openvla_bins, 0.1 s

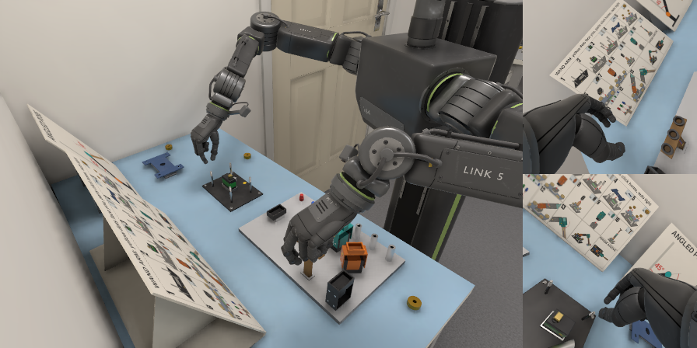R -144 -43 879, 6 83 55, -80 37 -47, 2, tips 12 29 105, 13 51 106, 5 36 60, -8 34 53, -18 33 48. L 78 126 518, 4 82 57, 96 -20 21, 33, tips 13 -16 104, 20 -62 105, 6 -62 106, -8 -34 55, -18 -33 50. Base. Camera 557, -4 -82 -57

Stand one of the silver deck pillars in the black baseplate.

131 127 129 121 140 131 104 128 127 128 128 129 128 128 128 128 128 128 128 128 128 128 128 128 128 128 128 128 103 128 128 128 128 128 128 128 128 128 128 128 128 128 128 128 128 128 128
